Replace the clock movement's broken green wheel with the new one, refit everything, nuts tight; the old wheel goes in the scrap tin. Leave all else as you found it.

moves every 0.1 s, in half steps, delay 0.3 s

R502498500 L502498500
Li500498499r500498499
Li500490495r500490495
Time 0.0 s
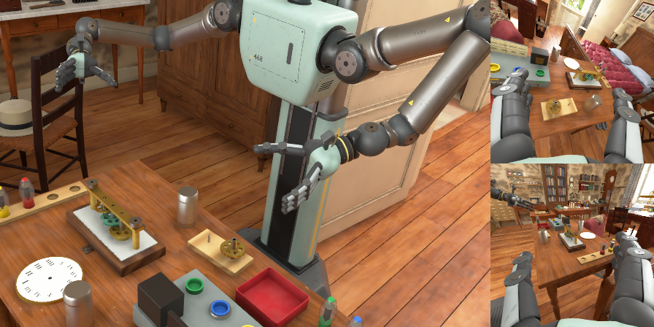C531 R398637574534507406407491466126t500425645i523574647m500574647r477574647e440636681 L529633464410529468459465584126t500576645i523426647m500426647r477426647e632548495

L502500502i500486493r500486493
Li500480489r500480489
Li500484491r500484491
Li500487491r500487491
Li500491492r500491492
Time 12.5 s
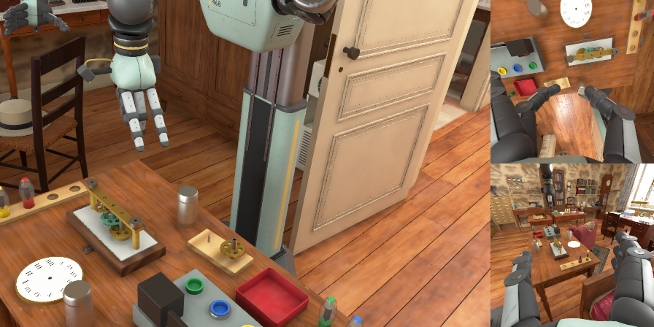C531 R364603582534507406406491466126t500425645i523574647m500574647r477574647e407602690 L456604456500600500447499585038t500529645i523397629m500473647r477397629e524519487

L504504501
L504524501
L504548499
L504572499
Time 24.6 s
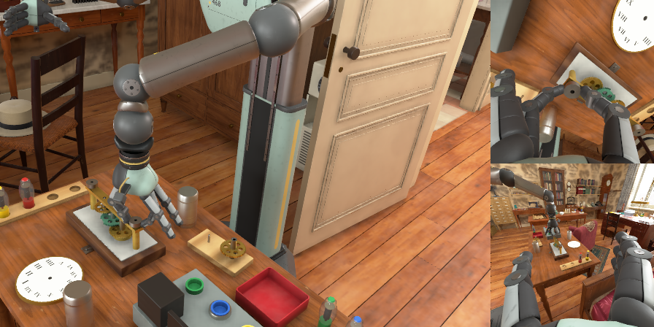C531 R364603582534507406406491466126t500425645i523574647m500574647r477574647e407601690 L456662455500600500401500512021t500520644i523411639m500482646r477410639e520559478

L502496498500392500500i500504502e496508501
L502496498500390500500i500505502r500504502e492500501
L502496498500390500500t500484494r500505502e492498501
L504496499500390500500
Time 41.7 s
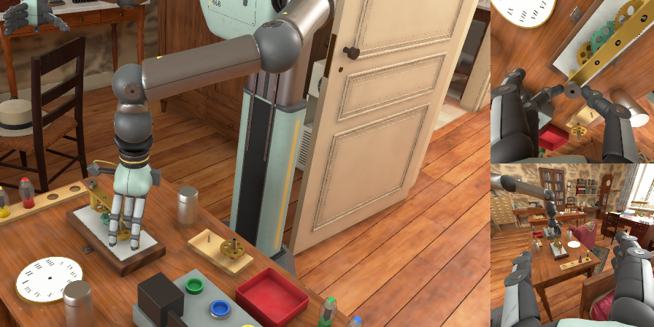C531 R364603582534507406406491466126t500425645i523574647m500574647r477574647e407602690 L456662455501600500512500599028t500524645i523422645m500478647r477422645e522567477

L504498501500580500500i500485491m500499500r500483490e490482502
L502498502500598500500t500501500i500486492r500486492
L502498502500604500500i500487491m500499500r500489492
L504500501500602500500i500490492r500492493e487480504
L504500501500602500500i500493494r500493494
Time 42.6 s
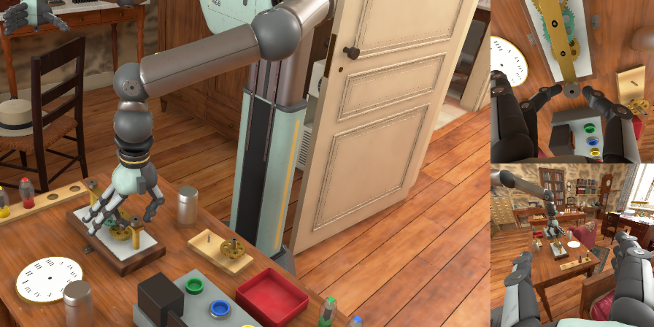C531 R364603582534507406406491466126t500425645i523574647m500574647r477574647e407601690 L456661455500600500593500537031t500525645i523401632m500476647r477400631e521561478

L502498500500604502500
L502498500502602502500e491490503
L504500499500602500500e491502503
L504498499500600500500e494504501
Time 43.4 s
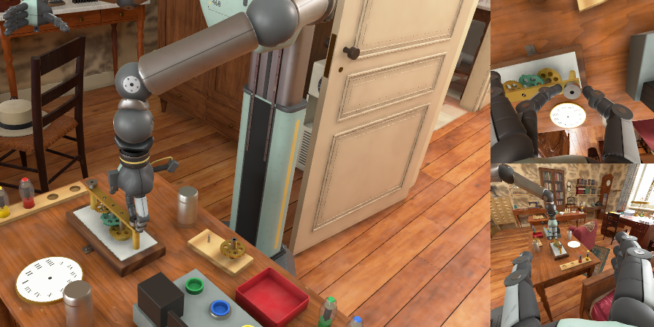C531 R364603582534507406406491466126t500425645i523574647m500574647r477574647e407602690 L456661455500600500540500408032t500526645i523397629m500476647r477397629e519555479

L502500500500602500500e494510501
L502498498500602500500
L502498500500602502500e493498503
L504498501500596502500t500498500m500502500e500504498
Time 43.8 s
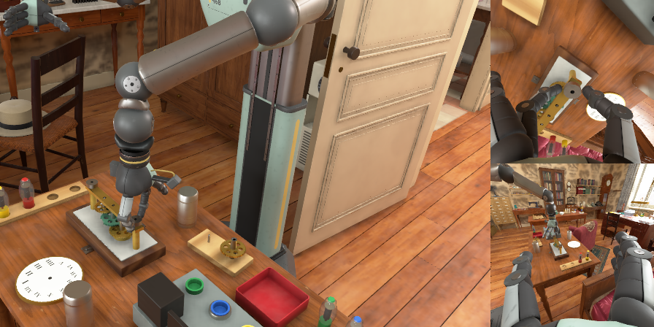C531 R364603582534507406406491466126t500425645i523574647m500574647r477574647e407601690 L456661455500600500466500406032t500526645i523397629m500476647r477397629e519555478

L506500501500568500500t500495500m500505500
L502498498500532500500
Lt500495500m500505500
Lt500497499i500501501m500506498r500501501
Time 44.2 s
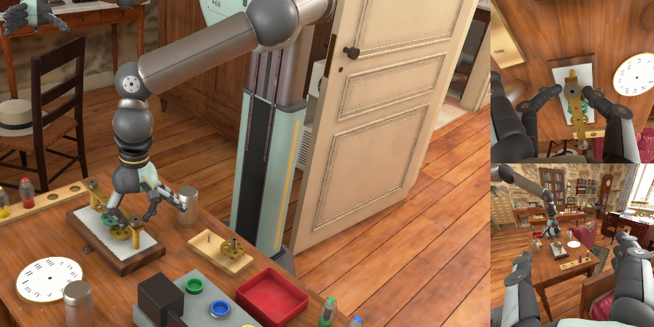C531 R364603582534507406406491466126t500425645i523574647m500574647r477574647e407602690 L456661455500600500408500460030t500525645i523397629m500477647r477397629e518555479

L504498501500492502500t500491497i500505504m500516494r500506505
L504498501500480502500t500485493i500506505m500525488
L504498501500448500500t500484493i500506505m500525488r500506505
L502496500500416500500t500482493i500506505m500526489r500506505
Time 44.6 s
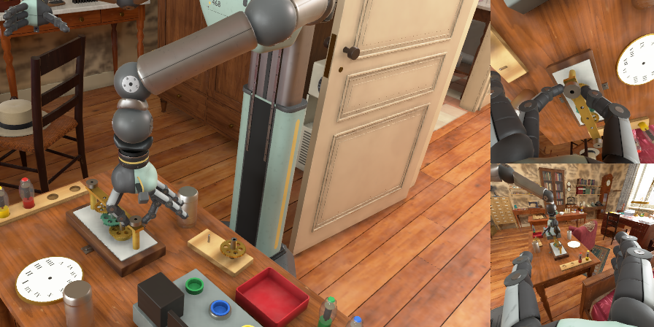C531 R364603582534507406406491466126t500425645i523574647m500574647r477574647e407602690 L456661455501600500405501468024t500522645i523398629m500480647r477398629e518555479

L502496500500402500500i500506505r500506505
L502496500500398500500i500507505r500507505
L502496500500398498500i500507504m500527488r500507504
L502496500500400498500i500507504r500504503
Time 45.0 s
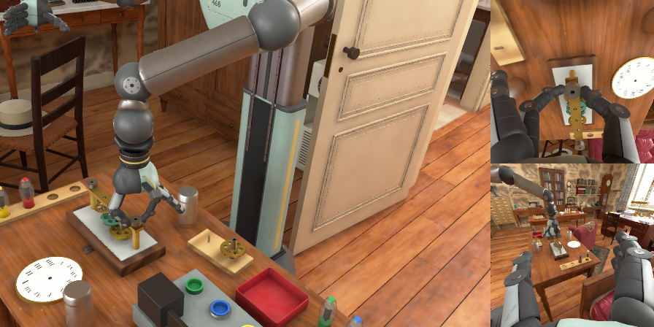C531 R364603582534507406406491466126t500425645i523574647m500574647r477574647e407602690 L456661455500600500423500436021t500521644i523404634m500482646r477404635e520557478

L502496500500398500500i500507504r500505503
L502496500500398500500i500507504r500506503e498512502
L502496500500398500500i500507504r500502501e492502501
L502496500498396500500r500502501e492500501
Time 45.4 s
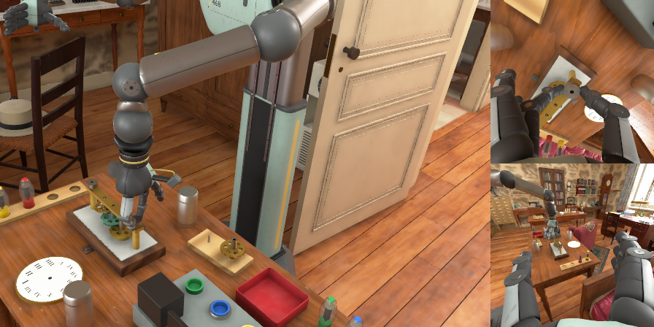C531 R364603582534507406406491466126t500425645i523574647m500574647r477574647e407602690 L456661455501600500488500401021t500520644i523412640m500481646r477412640e521562478

L502496500500398500500r500503501e494500501
L502496500500398500500
L502496500500400500500e492502501
L504496501500398500500r500504502e496498501
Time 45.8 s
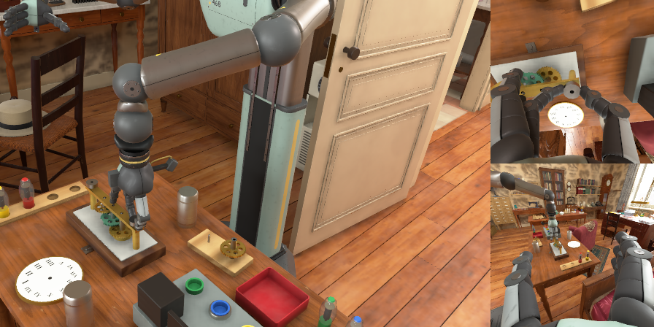C531 R364603582534507406406491466126t500425645i523574647m500574647r477574647e407602690 L456661455500600500560500420021t500520644i523420644m500481646r477415642e522564477

L504496501500398500500e494494501
L504500501500398500500
L502500500500398500500e495504503
L504500501500400500500e490496500
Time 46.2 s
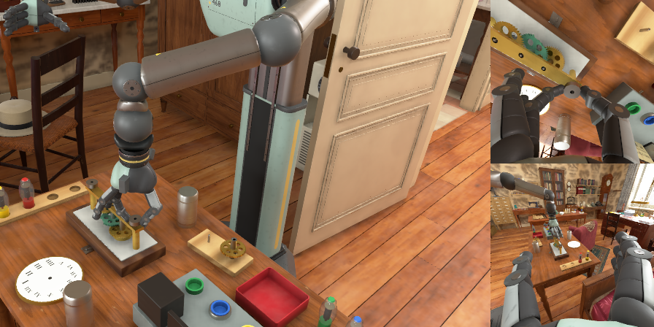C531 R364603582534507406406491466126t500425645i523574647m500574647r477574647e407602690 L456661455500600500599500483021t500520644i523421645m500482646r477420644e522564477

L504496501500398500500e494498501
L504496501500406500500
L504492501500442500500
L504486501502478500500
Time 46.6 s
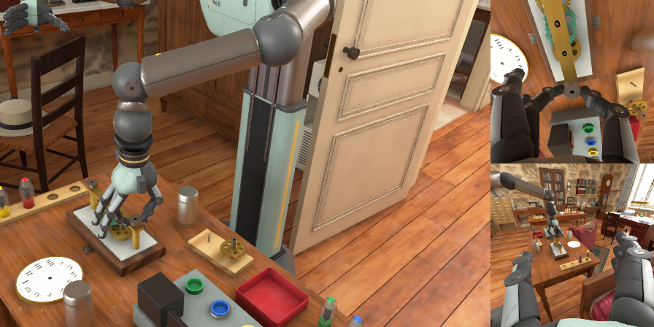C531 R364603582534507406406491466126t500425645i523574647m500574647r477574647e407602690 L456661455500600500583500556021t500520644i523421645m500482646r477422645e522564477

L502478500e496484501
L502476500e495476503
L504482503e496484501
L504490503e492488499
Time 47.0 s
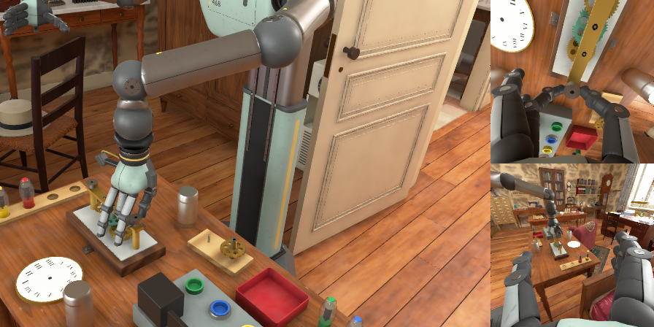C531 R364603582534507406406491466126t500425645i523574647m500574647r477574647e407602690 L456660455500600500550500587021t500520644i523421645m500482646r477423645e522564477

L504496501
hold
hold
hold
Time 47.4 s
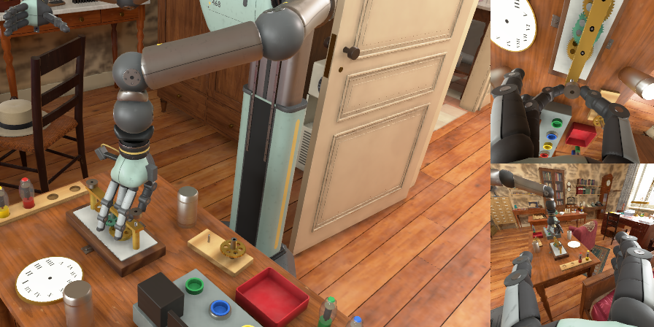C531 R364603582534507406406491466126t500425645i523574647m500574647r477574647e407602690 L456656455500600500550500587021t500520644i523421645m500482646r477423645e523560477

L502496525500532500500
L499492548500568500500
L499490562500588502500
L498492568500596502500e498476502
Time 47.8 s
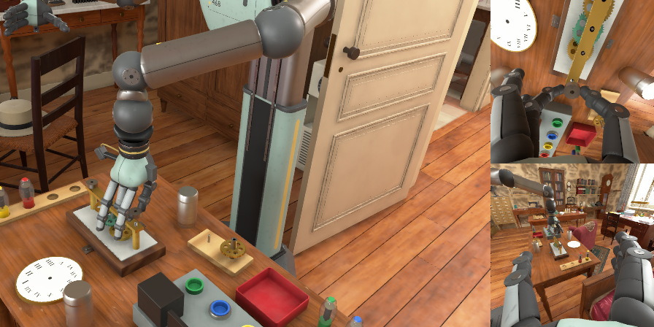C531 R364603582534507406406491466126t500425645i523574647m500574647r477574647e407602690 L456656455500600500550500587021t500520644i523421645m500482646r477423646e522560477

L497496572500602502500
L497504572500600500500
L499514573500602500500
L498522566502602500500e476492509
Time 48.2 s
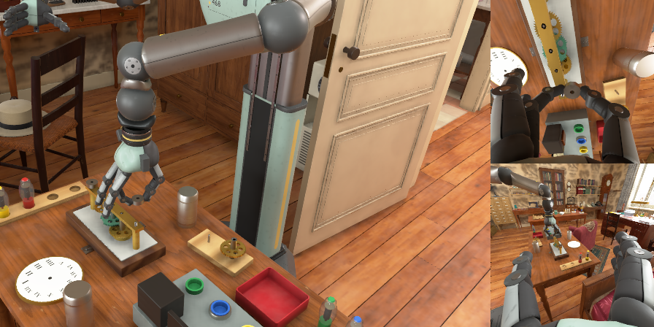C531 R364603582534507406407491466126t500425645i523574647m500574647r477574647e407602690 L455655467500600500591500542021t500520644i523421645m500482646r477423645e524556477

L499532562502604500500e472494510
L499538559500602502500e470500512
L500546553500600502500e468506513
L501550549502600500500e463510515
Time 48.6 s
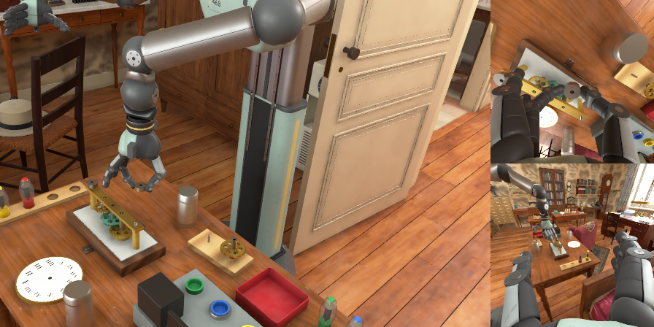C531 R364603582534507406406491466126t500425645i523574647m500574647r477574647e407602689 L454659484500600500591500459021t500520644i523421645m500482646r477423646e519553479

L501550547500600500500e459510518
L501552549500602502500e463522517
L499550546500600502500e470534512
L500548542502594502500e478546511
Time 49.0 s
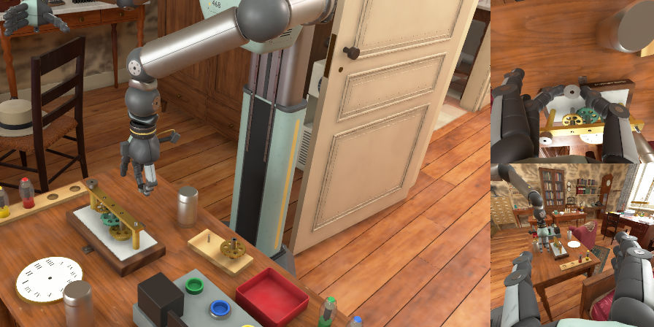C531 R364603582534507406406491466126t500425645i523574647m500574647r477574647e407602689 L453668494500600500547500412021t500520644i523421645m500482646r477423646e514554481

L501540531502568502500e489548506
L501534518500540502500e497548504
L503528509500516502500
L503526505
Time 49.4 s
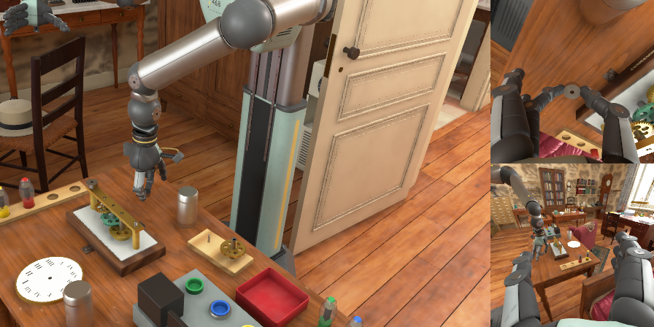C531 R364603582534507406406491466126t500425645i523574647m500574647r477574647e407602689 L453679504501600500475500403021t500520644i523421645m500482646r477423646e507560484

L502514500
L502504500500500500500t500487496m500520492
Lt500496499m500507498
Lt500501500m500499500
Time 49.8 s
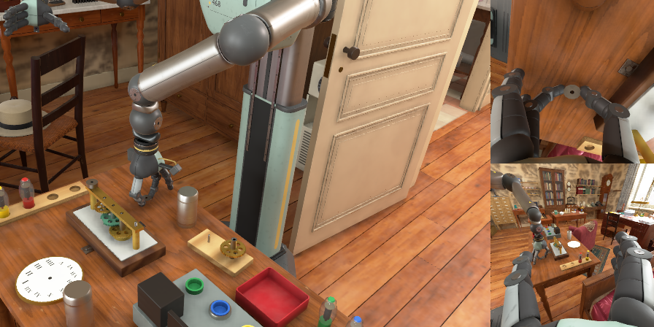C531 R364603582534507406406491466126t500425645i523574647m500574647r477574647e407602689 L453686506500600500457500410021t500520644i523421645m500482646r477423646e507568484

hold
Lt500501500
Lm500500499
Lt500503500m500498500
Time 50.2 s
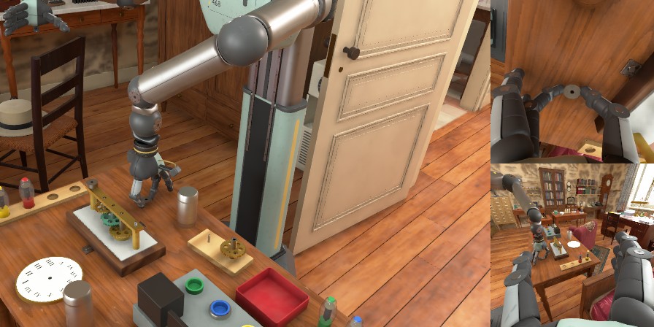C531 R364603582534507406406491466126t500425645i523574647m500574647r477574647e407602689 L452687506500600500457500410023t500521645i523421645m500480647r477423646e507569485

Lt500507500i500492496m500494500r500492496
Lt500508500i500487492m500493500r500486492
Lt500505500i500486492m500495500r500486492
Lt500502500i500488492m500498500r500487491
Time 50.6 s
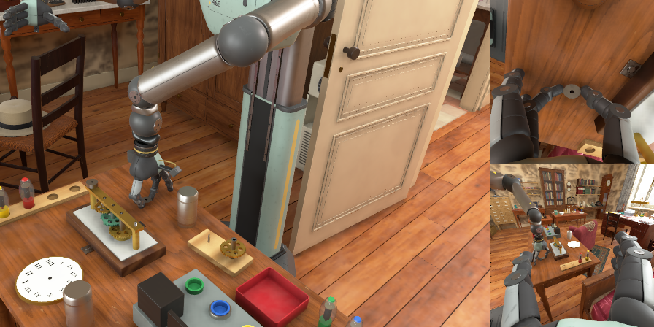C531 R364603582534507406406491466126t500425645i523574647m500574647r477574647e407602689 L452687506500600500457500410026t500522645i523421645m500479646r477423646e507568485

Li500489491r500488491
Li500492494r500490492
Li500494495
Li500496497r500496497
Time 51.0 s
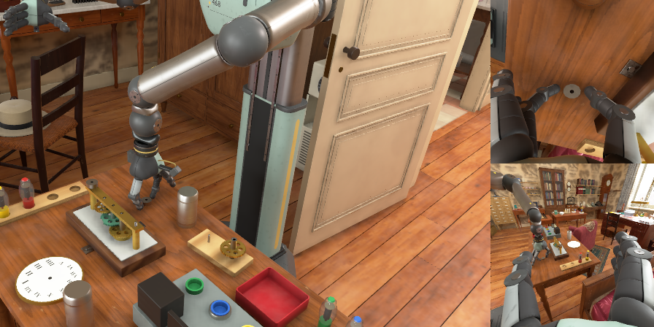C531 R364603582534507406406491466126t500425645i523574647m500574647r477574647e407602689 L452687506500600500457500410038t500529645i523405636m500473647r477407636e507568485

hold
hold
L500476498
L497454495500508500500
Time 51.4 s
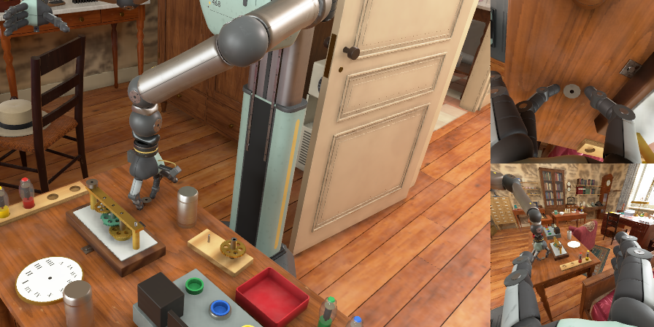C531 R364603582534507406406491466126t500425645i523574647m500574647r477574647e407602689 L452687506500600500457500410038t500529645i523397629m500473647r477398629e507568485

L484446487500542502500
L471450479500578502500
L461456474500598502500
L460458472500604502500e471460520
L460458472498604502500e470468522
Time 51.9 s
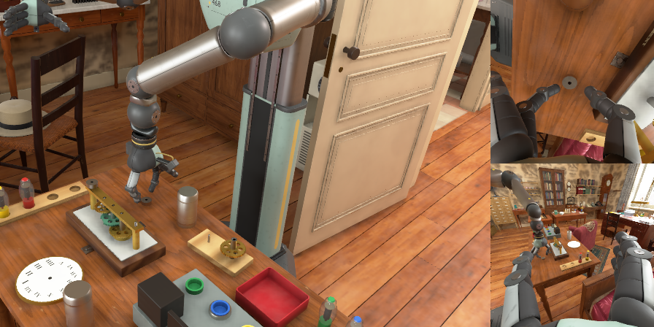C531 R364603582534507406406491466126t500425645i523574647m500574647r477574647e407602689 L451679505500600500446500416038t500529645i523397629m500473647r477398629e507563484

L460456470498608502500e477478517
L460458470500608502500e482492513
L460460470500606502500e477488519
L460460470500606502500e475486520
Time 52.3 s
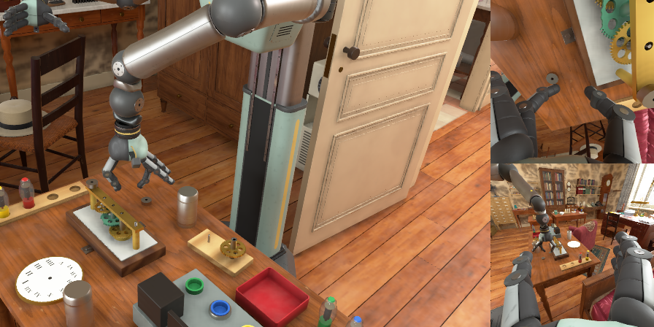C531 R364603582534507406406491466126t500425645i523574647m500574647r477574647e407602689 L442670499500600500403500475038t500529645i523397629m500473647r477398629e501554488

L462458472500602502500e472486524
L465464476500592500500e472490524
L471468479498578502500e477502519
L478474483500562502500
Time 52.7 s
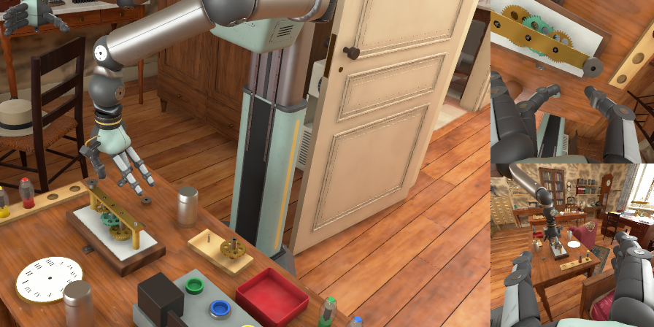C531 R364603582534507406406491466126t500425645i523574647m500574647r477574647e407602689 L432661493500600500415500552038t500529645i523397629m500473647r477398629e497550491

L488484486500544500500
L491488491500530500500
L496492497500518500500
L500494498500510502500
